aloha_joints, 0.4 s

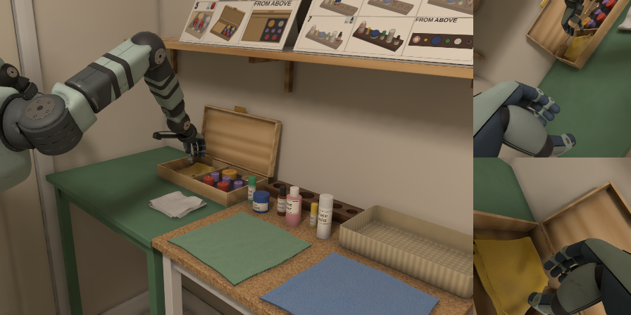R joints 126 23 2 90 2 14 -21, 636 -336 876, 19 -6 -98, 98 -7 19, 34, tips 13 16 104, 18 63 106, 3 63 105, -11 63 102. L joints 157 10 17 124 -7 2 -32, 471 60 1001, 9 -7 -99, -75 66 -11, 31, tips 13 -17 104, 17 -61 105, 3 -61 105, -11 -61 102. Torso joints 687. Base. Camera -688 -769 1339, 93 20 -32, 21 -98 1
[2.731, 0.177, 0.304, 2.162, -0.120, 0.029, -0.563, 0.38, 0.013, -0.017, 0.104, 0.017, -0.061, 0.105, 0.003, -0.061, 0.105, -0.011, -0.061, 0.102, 2.192, 0.398, 0.038, 1.570, 0.039, 0.236, -0.369, 0.42, 0.013, 0.016, 0.104, 0.018, 0.063, 0.106, 0.003, 0.063, 0.105, -0.011, 0.063, 0.102, 0.687, 0.000, 0.000, 0.000]

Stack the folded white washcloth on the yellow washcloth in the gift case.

[2.731, 0.176, 0.304, 2.161, -0.120, 0.029, -0.563, 0.38, 0.012, -0.017, 0.104, 0.017, -0.062, 0.105, 0.003, -0.060, 0.106, -0.010, -0.061, 0.102, 2.296, 0.484, -0.097, 1.717, -0.227, 0.133, -0.717, 0.42, 0.013, 0.016, 0.104, 0.018, 0.063, 0.106, 0.003, 0.063, 0.105, -0.011, 0.063, 0.102, 0.687, 0.000, 0.000, 0.000]
